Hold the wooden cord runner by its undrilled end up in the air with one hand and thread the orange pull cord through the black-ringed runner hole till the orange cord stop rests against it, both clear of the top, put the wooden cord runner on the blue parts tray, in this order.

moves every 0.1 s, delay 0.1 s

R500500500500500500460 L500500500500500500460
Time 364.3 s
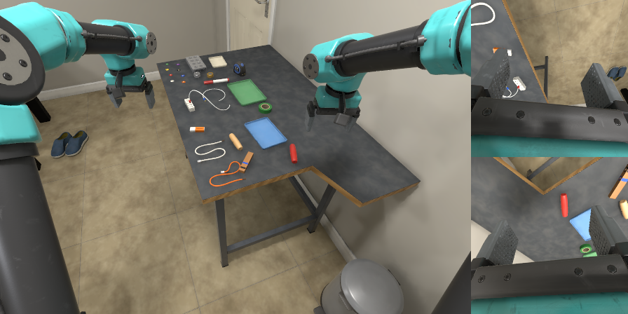C548 R566611377500600500400500502094 L425615408499600500400499503094

R496504502500501500460 L502502499500502500460
R490510505500502500460 L506504498500505500460
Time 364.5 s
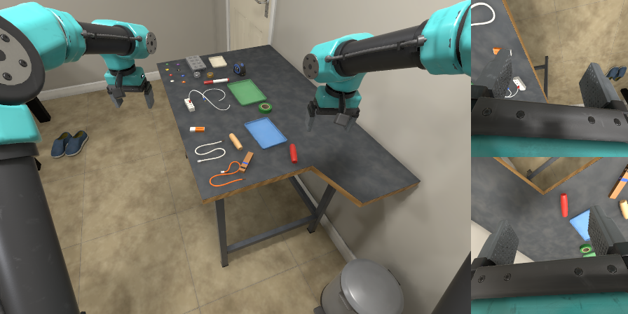C548 R566612377500600500400500502087 L425616408499600500400499503084

R481519509500504500467 L512507496500510500460
R472527513500506500500 L517510493500515500463
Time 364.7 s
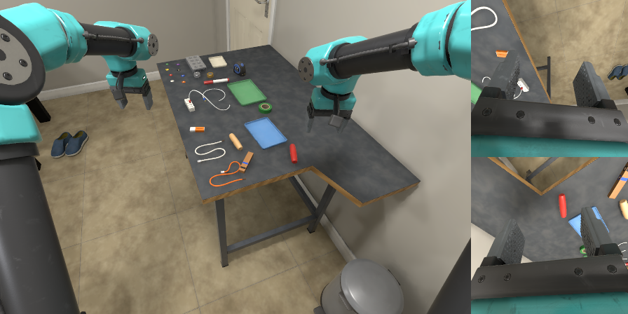C548 R564614378500600500400500504069 L427617407499600500400499508066

R466532515500506500500 L519512492500518500500
R464534516500507500500 L521513492500519500500
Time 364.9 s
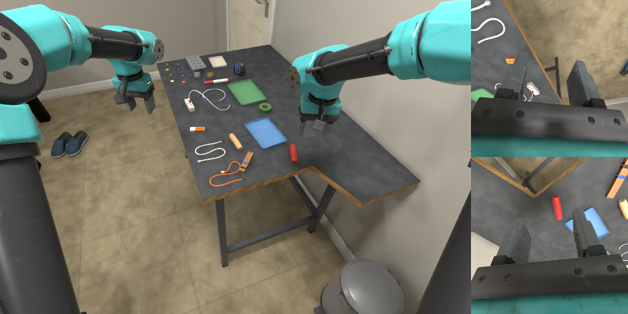C548 R557621381500600499400501509051 L431619405499600500402499521048

R465535516501507500500 L521513492500519500500
R465535517501507501500 L521513492500519499500
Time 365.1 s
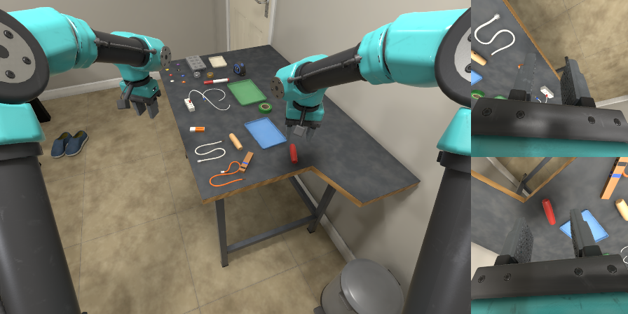C548 R549629385501600499401501514050 L435622404499600500406499535034

R465534516500507501500 L521513492500519499500
R465534516500507500500 L521513492500519500500
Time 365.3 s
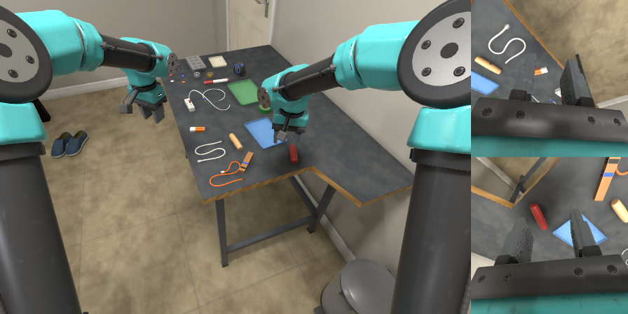C548 R541636389500600500402500520050 L440625402500600500412500548034

R464534516501507500500 L521513492500519500500
R464535517501507501500 L521513492500519500500
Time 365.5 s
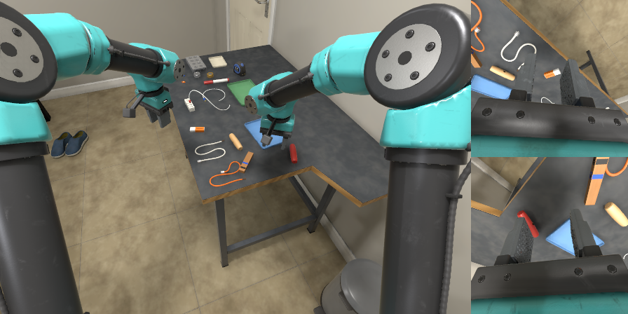C548 R533644392501600499403501525050 L445628400499600500420500560034

R465534516500507501500 L521513492500519500500
R466534516500507500500 L521513492500519500500
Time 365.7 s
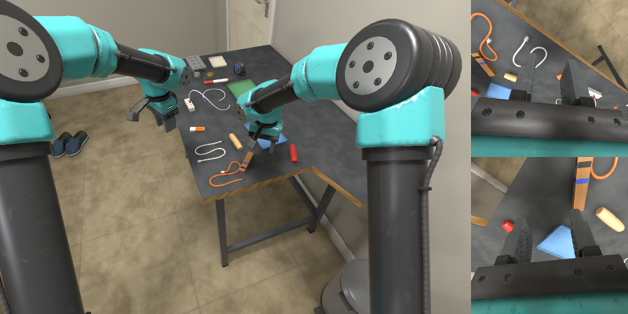C548 R527649395500600500404500529050 L448630399499600500427500569034

R471528514501505500500 L516510494500515499500
R479520510501504500500 L512507496500511499500
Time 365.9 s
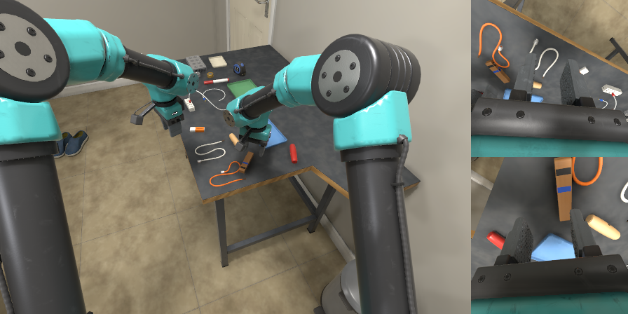C548 R518658399500600500406500535050 L454633397499600500440500580034

R488511505 L507504497500506500500
L503502498
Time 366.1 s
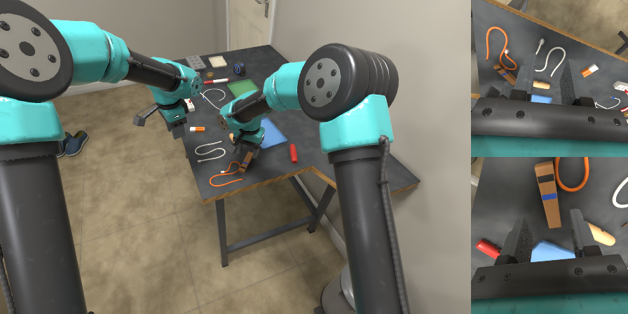C548 R514662401500600500407500537050 L456635396500600500446500584034

hold
hold
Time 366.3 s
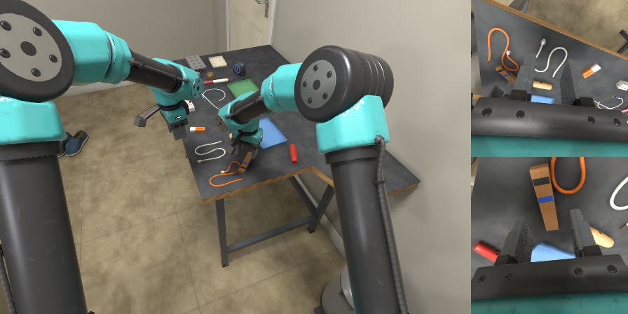C548 R514663401500600500407500537050 L456635396500600500447500585034

R500501501500500500491
R502505503
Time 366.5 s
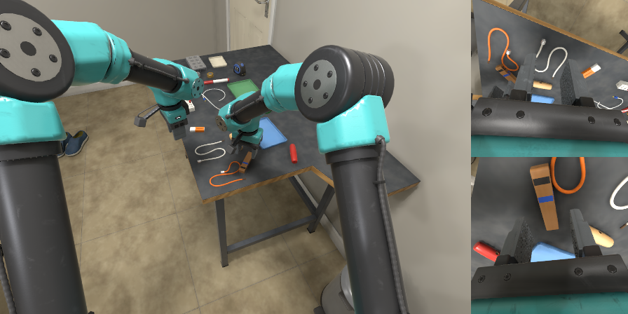C548 R514663401500600500407500537050 L456635396500600500447500585034

R503510505
R504515507
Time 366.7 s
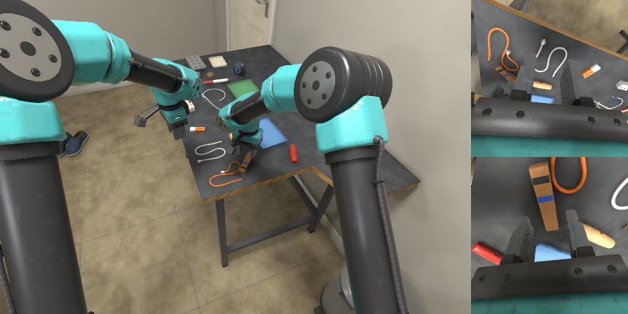C548 R514664402500600500407500537041 L456635396500600500447500585034

R505519508
R504520507
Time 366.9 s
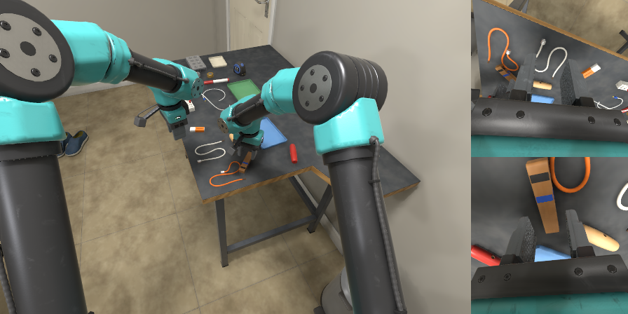C548 R515668404500600500407500537041 L456635396500600500447500585034

R503517506
R502512504
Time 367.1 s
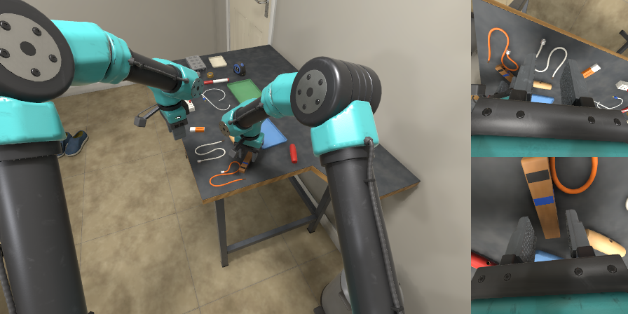C548 R516672405500600500407500537041 L456635396500600500447500584034

R501508502
R500504501
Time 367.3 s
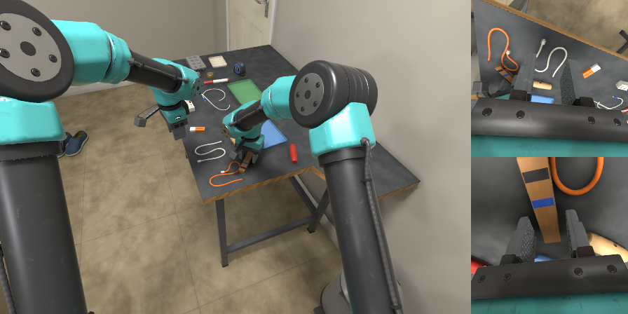C548 R516674406500600500407500537041 L456635396500600500447500584034

hold
hold
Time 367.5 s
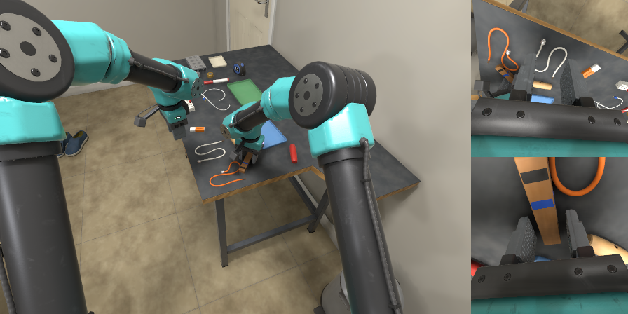C548 R516675406500600500407500537041 L456635396500600500447500584034

R500500500500500500460
hold
hold
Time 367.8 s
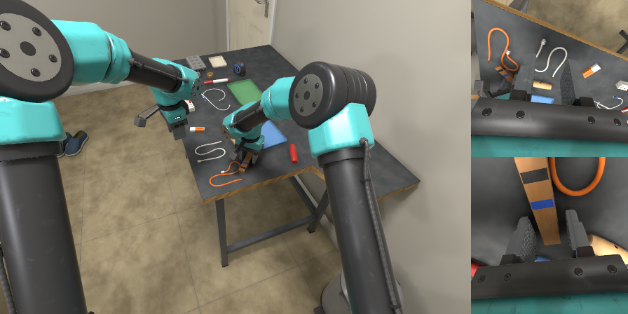C548 R516675406500600500407500537040 L456635396500600500447500584034

hold
hold
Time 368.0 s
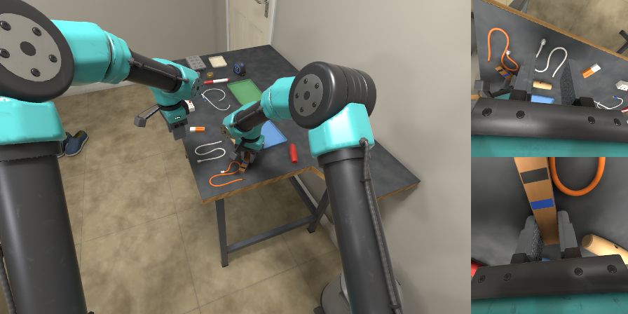C548 R516675406500600500407500537022 L456635396500600500447500584034

hold
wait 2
R500495500 L503502500500501500500
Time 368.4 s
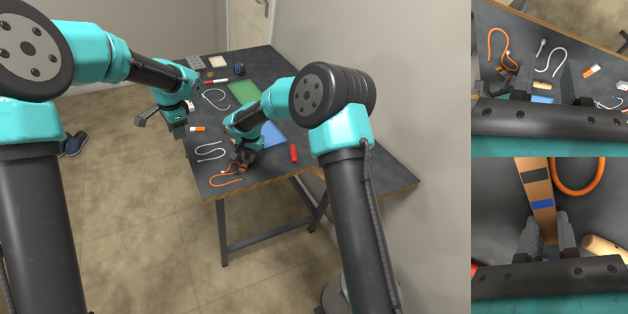C548 R516675406500600500407500537021 L456635396500600500447500584034

R500489500500501501500 L506503498
R500483499499504501500 L509505496500501500500
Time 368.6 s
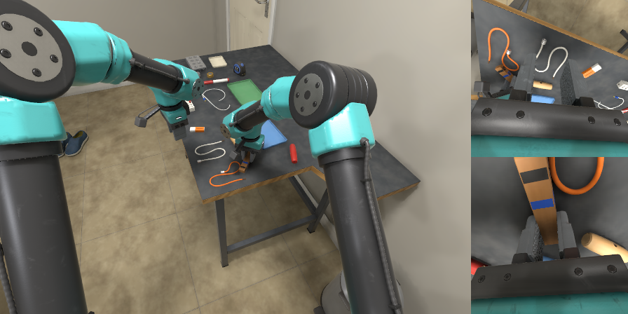C548 R516673406500600500407500537021 L457635396500600500447500585034

R501481498497507502500 L512508495
R502483497496511503500 L514509495500501500500
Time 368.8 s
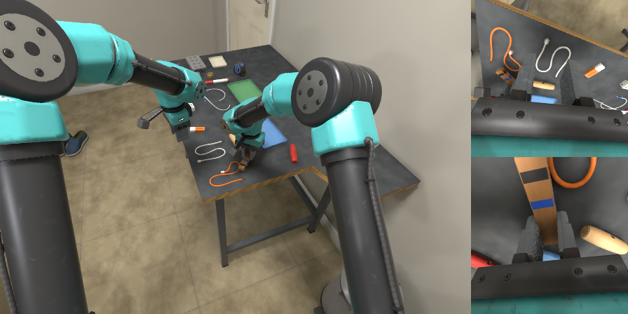C548 R516671406499600500408499540021 L458636395500600500448500585034

R503486496495515504500 L514509495500502500500
R503488496495516504500 L514509495
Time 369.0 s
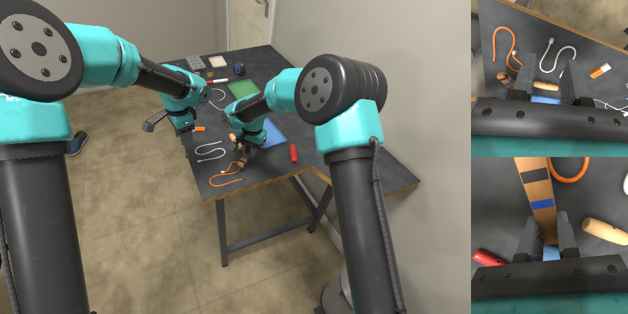C548 R517666405496600496413499549021 L462639394500600500448500586034

R503489496494517504500 L514509494500501500500
R502489496494517504500 L514508494500502500500
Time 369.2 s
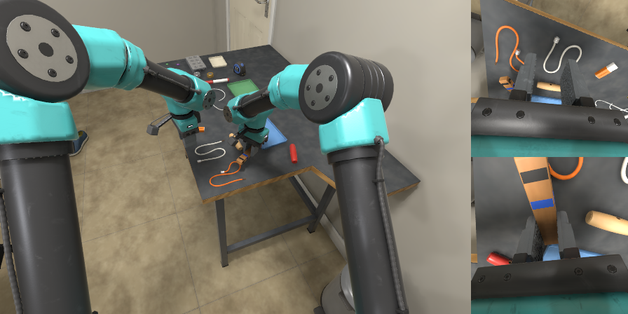C548 R518664404493599493420498560021 L465641393500600500449500586034

R502488496495517504500 L515509495
R503488496495516504500 L514509495500501500500
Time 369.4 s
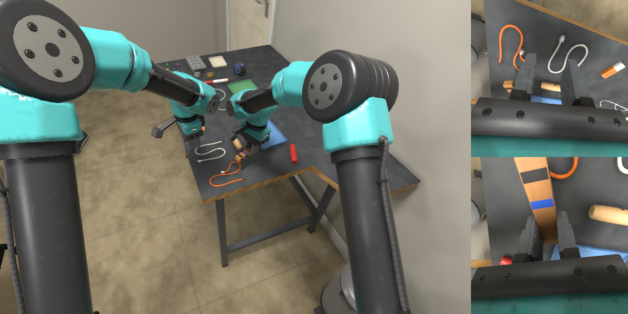C548 R518662403489599491426499568021 L468642392500600500450500587034

R503489496494516505500 L514509494500501500500
R502489496494517505500 L514509495500502500500
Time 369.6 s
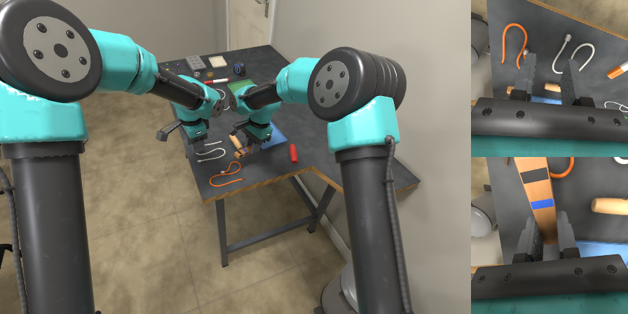C548 R519658402484598488438499578021 L472644390500600500451500587034

R502488496495517504500 L514509495
R502488496495516504500 L514508494500501500500
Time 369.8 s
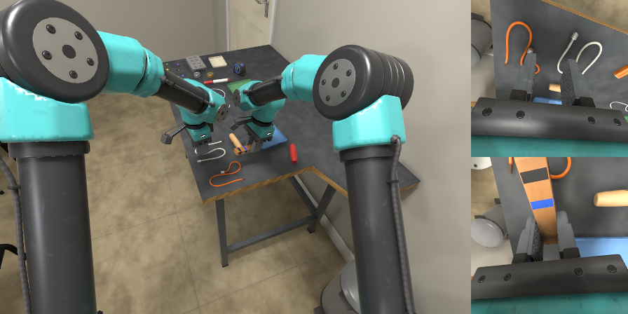C548 R519657401480597486446501584021 L474646389500600500452500588034

R503489496494516505500 L514509494
R503489496494517505500 L514509495500501499500
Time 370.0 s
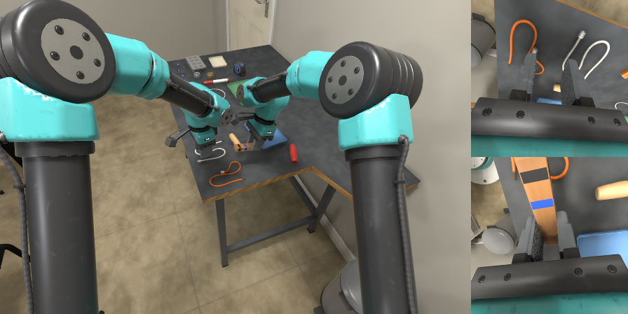C548 R520654400474595485460503591021 L478648388499600500453500588034

R504489496495517504500 L514509495500502499500
R505491494495516504500 L514509495500502500500
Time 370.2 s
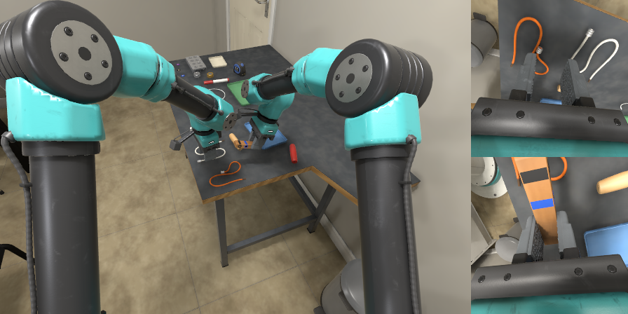C548 R520651399469594485472506596021 L481650387500600500454500589034

R505492494495516505500 L514509494
R505491494495517505500 L514508494500501500500
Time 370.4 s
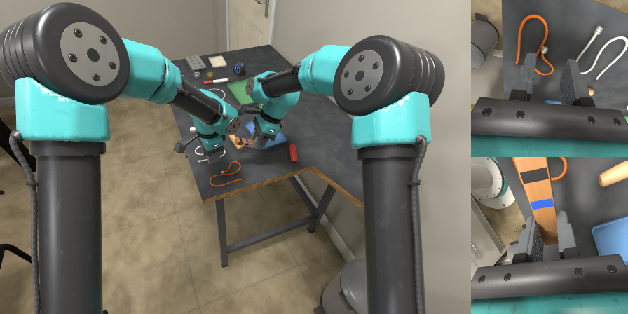C548 R521649398464592486484509598021 L484652386500600500455500589034

R506492493494517504500 L515509495500502500500
R506492494494517504500 L514509495
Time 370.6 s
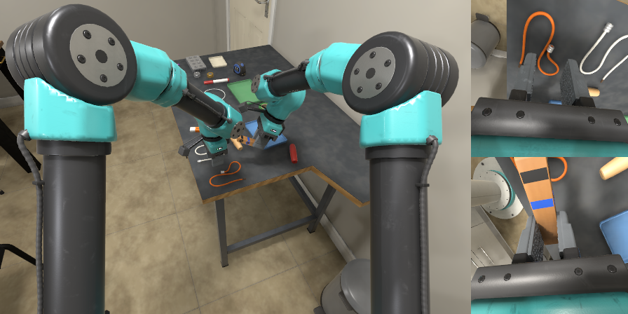C548 R522647397459590487497512599021 L487654384500600500456500590034

R506492494495516504500 L514509495500501500500
R506491494495516504500 L514509494500502500500
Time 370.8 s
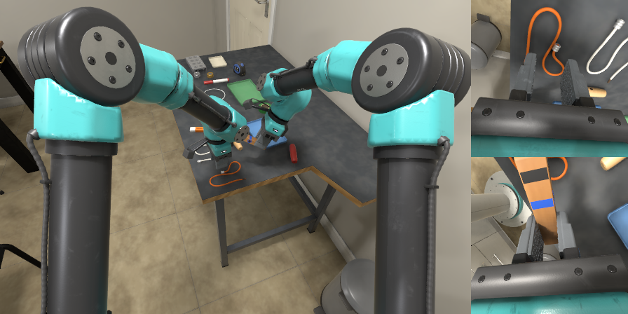C548 R524646395455589489509517598021 L490656383500600500457500590034

R506491494495517505500 L514509494
R505492493494517505500 L514508495500501500500
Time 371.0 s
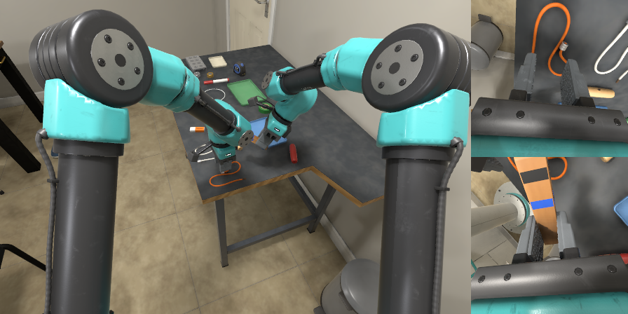C548 R525644394451587491520521596021 L493658382500600500458500591034

R506492494495516504500 L514508495
R506492494495515504500 L514509495500501500500
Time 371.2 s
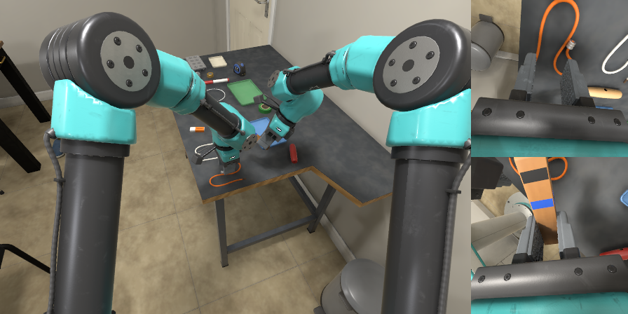C548 R526642393448585494529525592021 L496660381500600500458500591034

R506492495495515504500 L513508495500502499500
R504495496496512503500 L510506496
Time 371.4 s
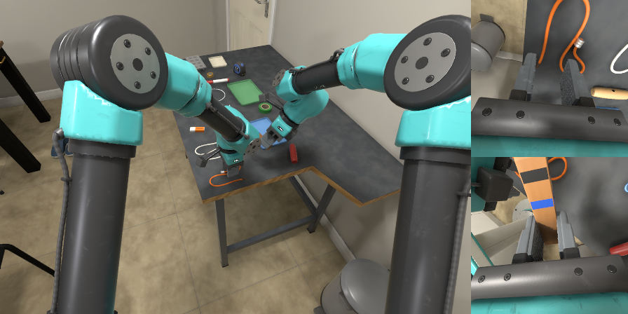C548 R527640391444583498541530586021 L500662380500600500460500591034

R502496497498508502500 L506504497
R502498499499504501500 L504503499
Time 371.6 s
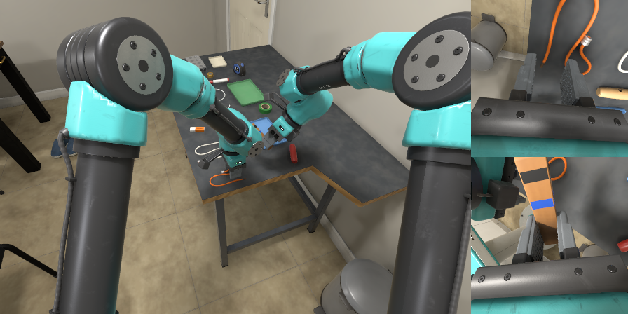C548 R528639391442582500547533582021 L501663379500600500460500592034

hold
R500500500 L500500500
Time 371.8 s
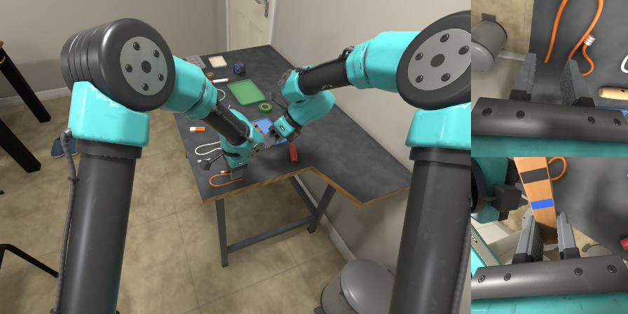C548 R529639390442581501549534580021 L502664379500600500460500592034

hold
L499501500500500500490
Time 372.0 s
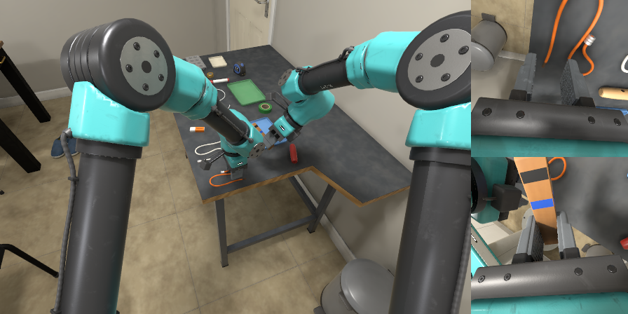C548 R529639390442581501549534580021 L502664379500600500460500592034

L498504499
L496509498
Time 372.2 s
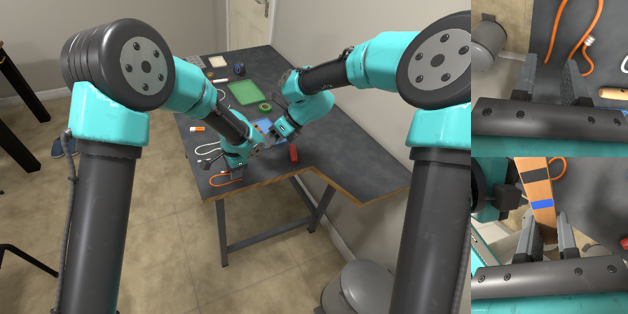C548 R528639390442581501549534580021 L502664379500600500460500592028

L492515497
L489519496
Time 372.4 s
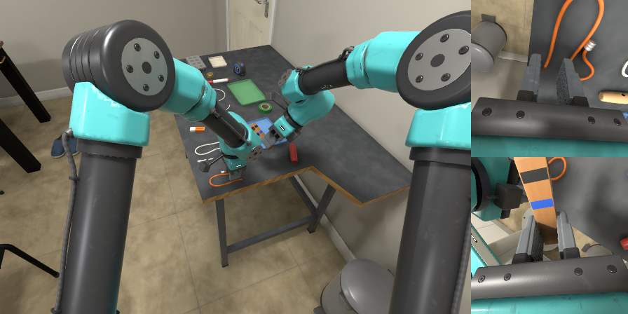C548 R528639390442581501549534581021 L501666378500600500460500592024

L490519497
L493517497
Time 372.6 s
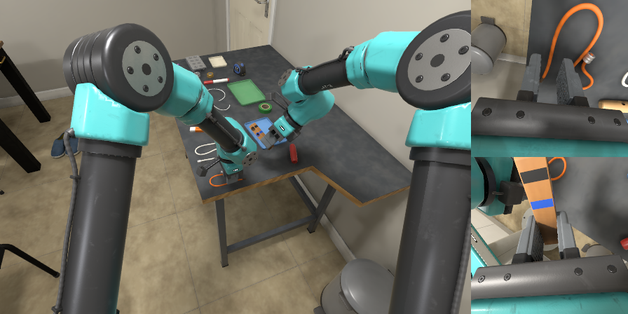C548 R528639390442581501549534581021 L498671377500600500460500592024

L496513498
L498510499
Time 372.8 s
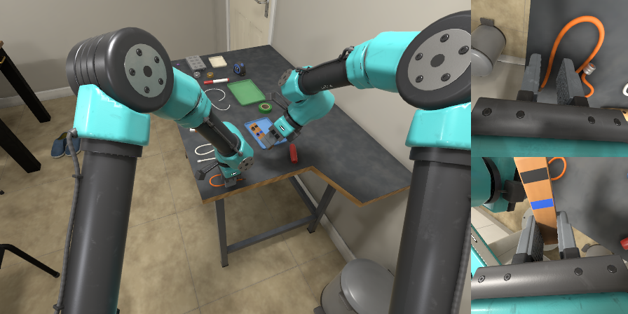C548 R528639390442582501549534581021 L497674377500600500460500592024

L500506500
L500504501
